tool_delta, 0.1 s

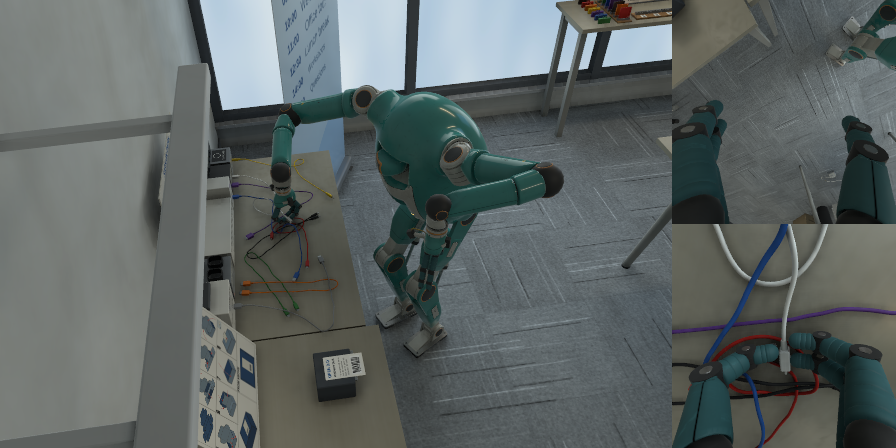R -262 1556 1682, -1 100 5, 75 -2 66, 10, tips 0 -14 130, 12 13 131, -12 13 131. L 220 1317 1192, 0 100 -1, 42 1 91, 126, tips 0 75 145, 12 -74 147, -12 -74 147. Base. Camera 2312, -3 69 73, 100 5 0

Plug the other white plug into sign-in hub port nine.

R500500500500500500492t500502500i500495500m500494500 L500500500 B500500500
